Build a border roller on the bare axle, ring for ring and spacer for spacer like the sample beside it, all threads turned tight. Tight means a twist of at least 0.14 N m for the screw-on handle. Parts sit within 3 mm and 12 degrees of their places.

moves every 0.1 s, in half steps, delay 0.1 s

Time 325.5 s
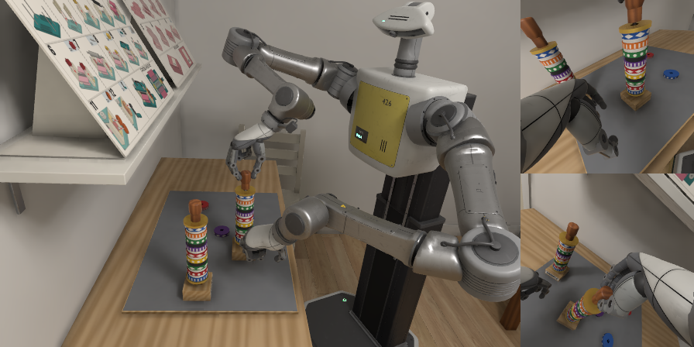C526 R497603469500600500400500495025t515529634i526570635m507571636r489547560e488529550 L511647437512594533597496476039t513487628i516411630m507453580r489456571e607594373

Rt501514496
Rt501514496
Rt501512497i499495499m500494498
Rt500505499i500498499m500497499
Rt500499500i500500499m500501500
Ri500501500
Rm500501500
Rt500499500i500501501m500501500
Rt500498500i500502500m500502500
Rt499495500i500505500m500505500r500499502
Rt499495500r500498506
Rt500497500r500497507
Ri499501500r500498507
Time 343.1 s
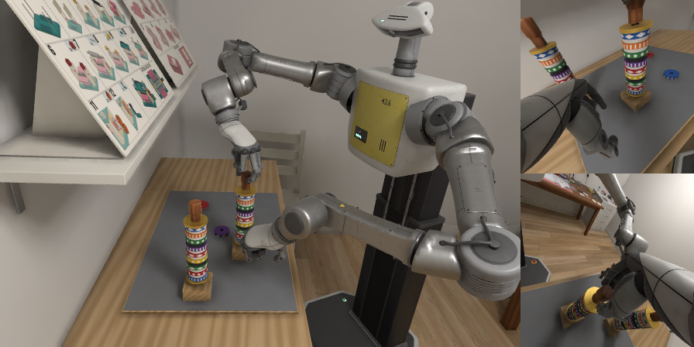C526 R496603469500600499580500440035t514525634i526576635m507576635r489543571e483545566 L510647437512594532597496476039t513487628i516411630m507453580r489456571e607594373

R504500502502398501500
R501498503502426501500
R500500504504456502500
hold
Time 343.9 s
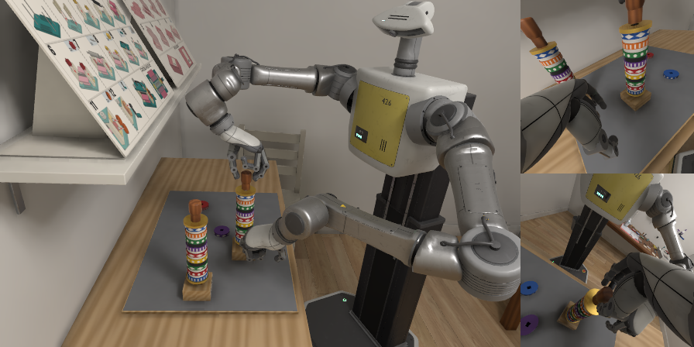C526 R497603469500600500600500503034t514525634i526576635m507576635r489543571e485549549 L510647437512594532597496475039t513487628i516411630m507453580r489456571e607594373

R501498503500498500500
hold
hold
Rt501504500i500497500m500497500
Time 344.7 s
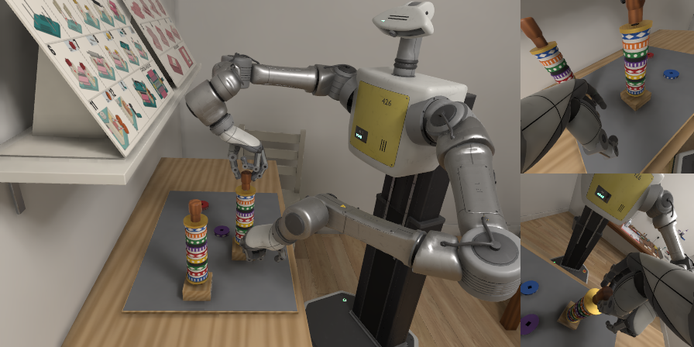C526 R497603469500600500600500504025t515530635i526571636m507571636r489543571e485548549 L510647437512594533597496476039t513487628i516411630m507453580r489456571e607594373

Rt500499500i500494500m500499500
Rt501506499i499498500m500498499
Rt502513497i499499499m500497498r500501498
Rt502515496i499498498m500495498r500500497
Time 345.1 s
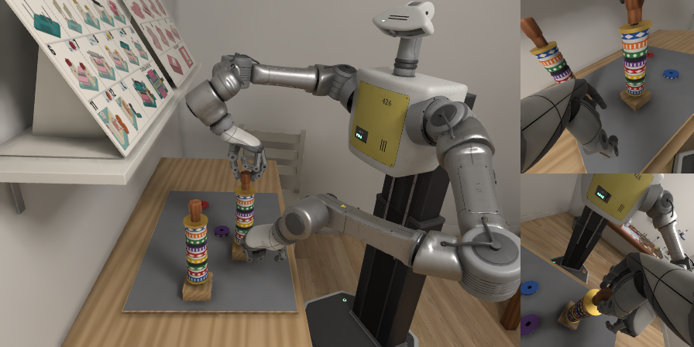C526 R497603469500600500600500504023t515530635i526569636m507570636r489543571e485548549 L511647437512594533597496476039t513487628i516411630m507453580r489456571e607594373

Rt501511497m500495498r500500497
R503498503500508500500t501509498i499495499r500500497
R503498503500522500500t501509498i499495499r500500497
R502500505500548500500t501510498r500500497
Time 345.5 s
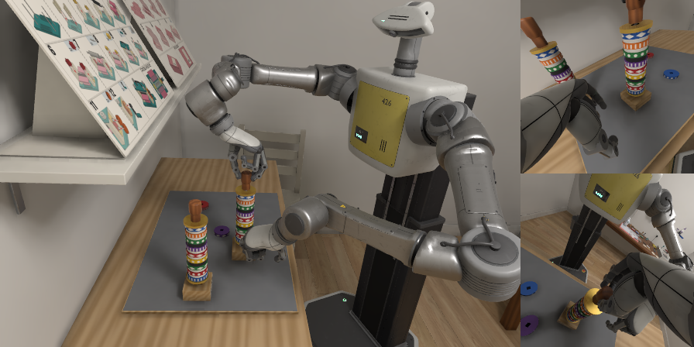C526 R497603469500600500600500497022t515531634i526569636m507570636r489544567e485548551 L510647437512594533597496476039t513487628i516411630m507453580r489456571e607594373

R500500504499580502500e491488574
R500500504499602502500t501511497r500501497e495468591
R500500504497612501500t501513497i499495499m499494498r500501497
R501500503498608499500t501514496i499494498r500501497
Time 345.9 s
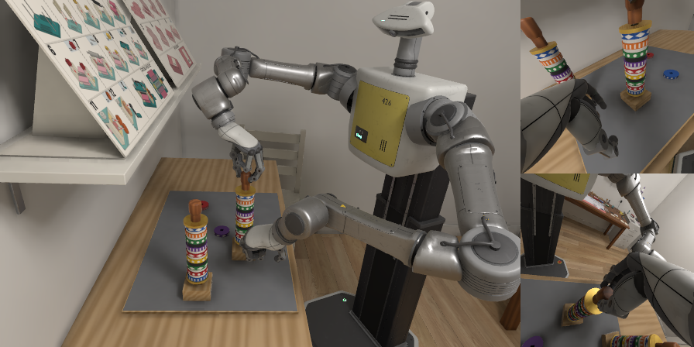C526 R496603469499600501577502436022t515531634i526569635m507570635r489544563e484542568 L511647437512594533597496476039t513487628i516411630m507453580r489456571e607594373

R501500503498598499500t501513496r500501498e516430561
R501500503497590501500t501513496r500501498e524412538
R501498503497582501500t501513497m500493498r500501499
R506498502498576499500t501513497r500501499e508478516
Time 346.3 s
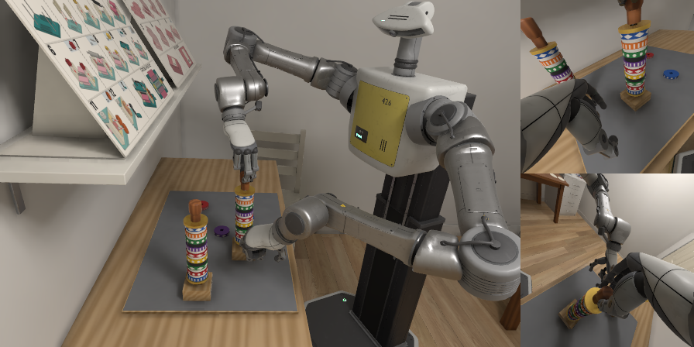C526 R496603469500600501522501402022t515532634i526569635m506570635r489546561e488526577 L511647437512594533597496476039t513487628i516411630m507453580r489456571e607594373

R506500502497574501500t501513497
R503500503499586502500t501513496
R501500503497602501500t500513496
R500498500497610501500t500513496
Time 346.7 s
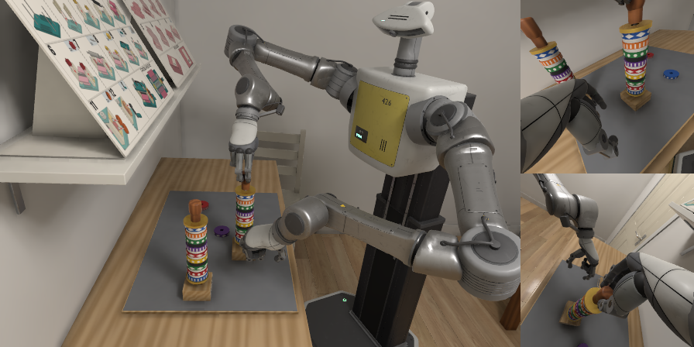C526 R497603469501600501461501408022t515532634i526569635m506570636r489546560e486532577 L510647437512594532597496476039t513487628i516411630m507453580r489456571e607594373

R500498500499614502500t500513497
R500498500501614503500t500513497e500494399
R502498501501612503500t500513497
R501498503503592503500t500513496
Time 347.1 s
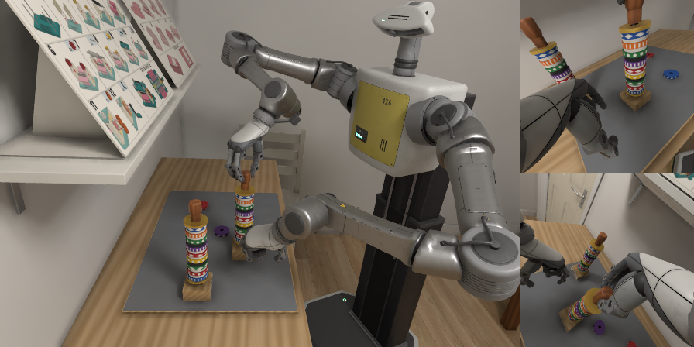C526 R496603469501600499407501464022t515531634i526569635m506570636r489546560e486532560 L510647437512594532597496476039t513487628i516411630m507453580r489456571e607594373

R503498503504564502500t500513496e513488430
R502498505502536501500t500513496
Rt500513497
Rt500513497
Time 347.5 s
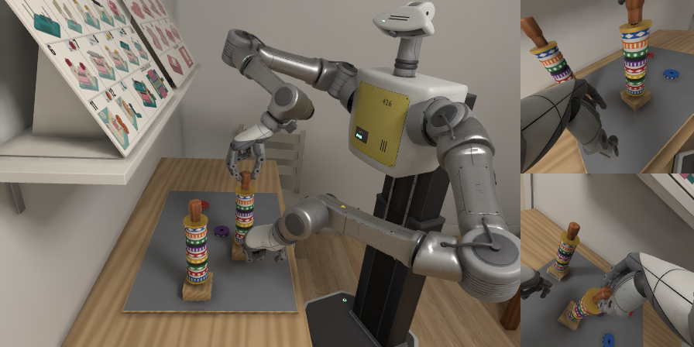C526 R496603469500600499400500495022t515531634i526569635m506570636r489546560e488531551 L510647437512594533597496476039t513487628i516411630m507453580r489456571e607594373

R501498503502500501500t500513497
Rt500513496
Rt500512497i499495499m500494498
Rt500505499i500498500m500497499
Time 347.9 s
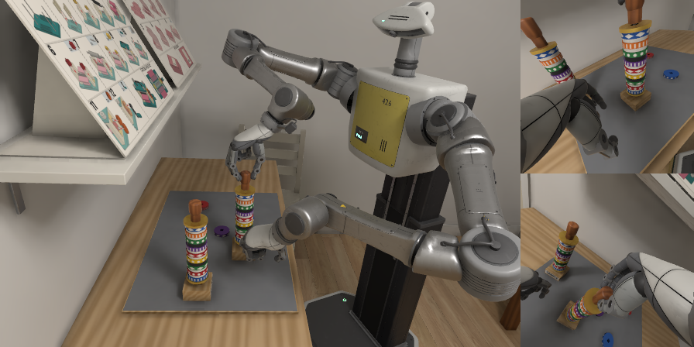C526 R496603469500600500400500495022t515531634i526569635m506570636r489546560e488531550 L511647437512594533597496476039t513487628i516411630m507453580r489456571e607594373

Rt500499500i500500499m499500500
Ri500501500m500501500
hold
Rt500499500i500501500m500501500
Ri500502500m500502500
Rt499495500i500505500m500505500r500499502
Rr500498505
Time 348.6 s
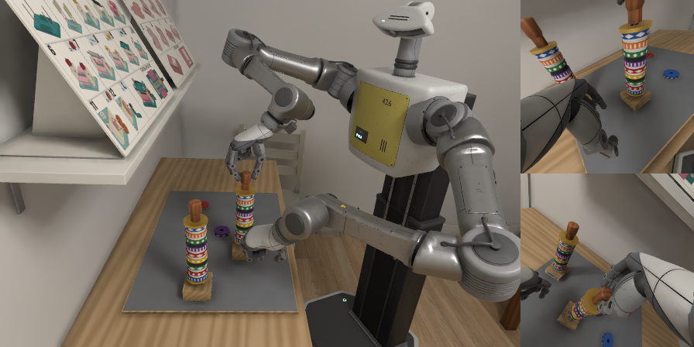C526 R496603469500600500400500495029t515528634i526572635m506573636r489546561e488531550 L511647437512594533597496476039t513487628i516411630m507453580r489456571e607594373

Rr500499506
Rt500499500r500499506
Ri499501500r500499506
Rt500501500
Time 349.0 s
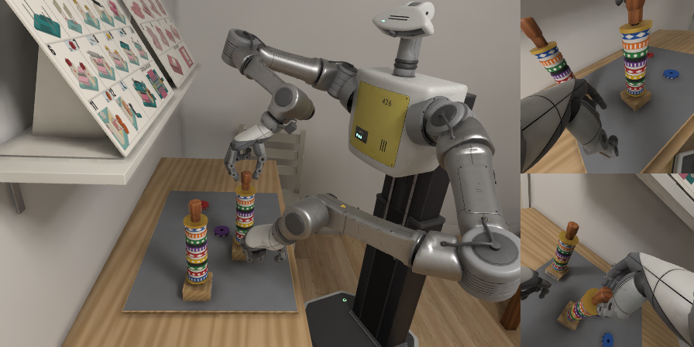C526 R496603469500600500400500495035t514524634i526575635m506576636r489544568e488531550 L510647437512594533597496476039t513487628i516411630m507453580r489456571e607594373

R503498503500488500500
R503498503500472500500r500500501
R500498504500444500500
R500498504498414499500e485516589
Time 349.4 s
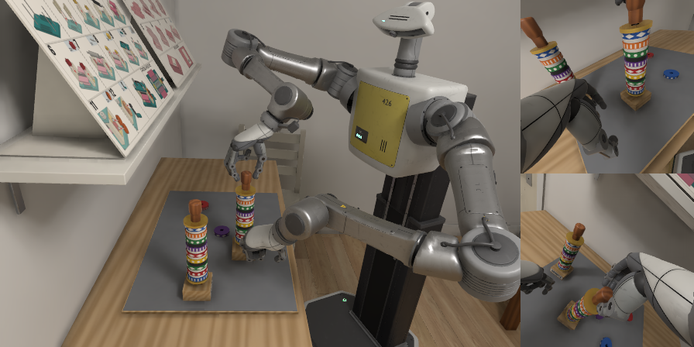C526 R497603468500600501403500474035t514525634i525576635m506576636r489544571e487531555 L511647437512594533597496476039t513487628i516411630m507453580r489456571e607594373

R500498504498394499500
R500498506498386499500e496512604
R502500505498386499500
R503500503498386499500
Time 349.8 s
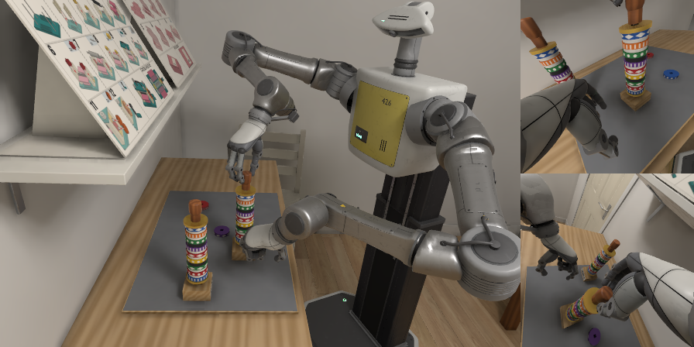C526 R497604469500600502450501414035t514525634i525576635m506576636r489544571e486533575 L510647437512594532597496476039t513487628i516411630m507453580r489456571e607594373

R501498503498398499500e515456528
R499496502496414498500
R498494499496426498500e509466482
R498496499498426499500e488534487
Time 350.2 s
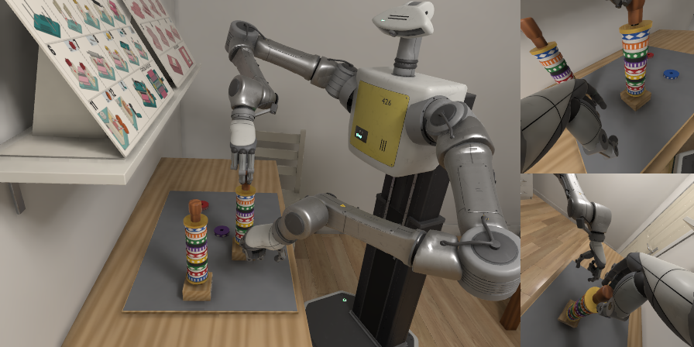C526 R496604469499600500512501401035t514525634i525576635m506576636r489544571e489525577 L511647437512594532597496476039t513487628i516411630m507453580r489456571e607594373

R502496501500418500500e472596484
R502500505501412498500
R502498505501402498500
R506496502501392498500
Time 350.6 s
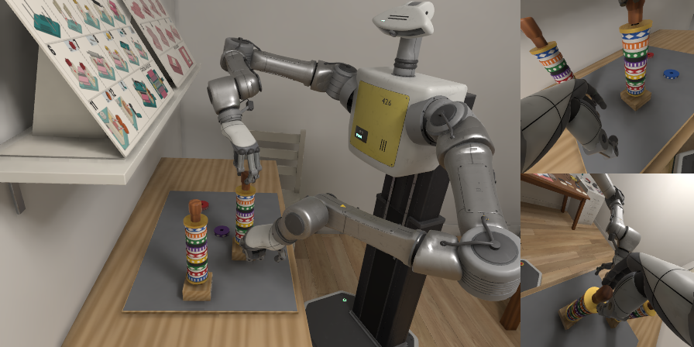C526 R496603469499600500568500427035t514525634i525576635m506576636r489544571e484542572 L510647437512594532597496476039t513487628i516411630m507453580r489456571e607594373

R506498500503388499500
R504498502503392499500e505534387
R501500503502414501500
R501498503502444501500
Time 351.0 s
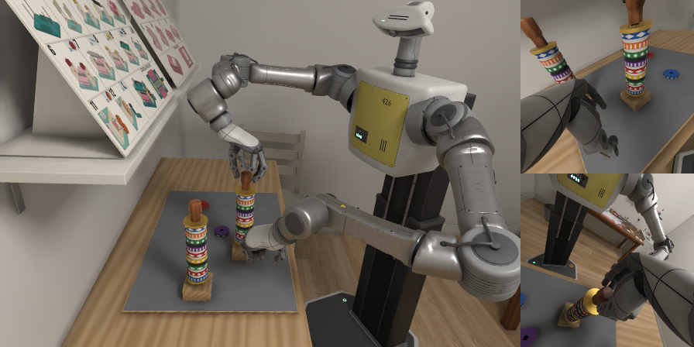C526 R497603469501600499600499491035t514525634i525576635m506576636r489544571e484550554 L510647437512594533597496476039t513487628i516411630m507453580r489456571e607594373

R502500505504472502500
hold
R500498504
hold
